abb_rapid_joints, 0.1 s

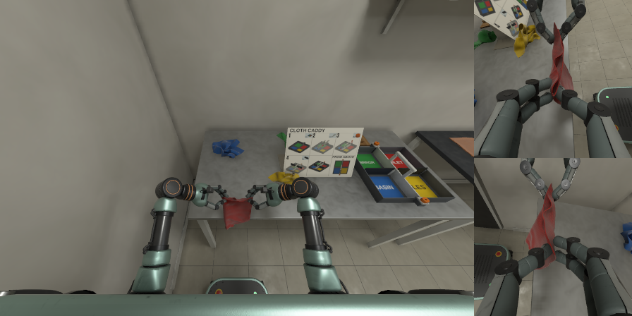R joints -1 -2 108 45 -91 0, 449 -59 985, 18 73 -66, 96 1 28, 0, tips 0 -9 144, 12 8 146, -12 7 146. L joints -2 -2 108 46 -91 0, 448 58 986, 19 -74 -65, -96 0 -28, 0, tips 0 9 145, 12 -9 146, -12 -7 145. Torso joints 851. Base. Head 0 49. Camera 132 0 1610, 66 0 -75, 0 -100 0
T_ROB_R: MoveAbsJ [-1.3,-1.7,107.9,45.5,-90.8,-0.4], vmax, fine, tool0;
T_ROB_R: g_MoveTo 0.0;
T_ROB_R: Set_thumb [0.0,-8.5,144.4];
T_ROB_R: Set_index [11.5,8.2,146.1];
T_ROB_R: Set_middle [-11.5,7.1,145.9];
T_ROB_L: MoveAbsJ [-1.5,-1.7,108.0,45.8,-90.6,-0.1], vmax, fine, tool0;
T_ROB_L: g_MoveTo 0.0;
T_ROB_L: Set_thumb [0.0,8.6,144.7];
T_ROB_L: Set_index [11.5,-8.6,146.2];
T_ROB_L: Set_middle [-11.5,-7.1,145.5];
Set_torso [850.6];
Set_base [0.0,0.0,0.0];
Set_head [0.0,48.6];

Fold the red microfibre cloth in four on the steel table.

T_ROB_R: MoveAbsJ [3.7,-1.5,100.9,45.7,-87.8,-3.4], vmax, fine, tool0;
T_ROB_R: Set_thumb [0.0,-2.7,142.3];
T_ROB_R: Set_index [11.5,3.2,144.1];
T_ROB_R: Set_middle [-11.5,3.1,143.9];
T_ROB_L: MoveAbsJ [3.5,-1.5,100.9,46.1,-87.4,-3.2], vmax, fine, tool0;
T_ROB_L: Set_thumb [0.0,-5.4,137.7];
T_ROB_L: Set_index [11.5,3.4,141.2];
T_ROB_L: Set_middle [-11.5,2.6,140.7];
Set_base [-0.1,-0.2,0.0];
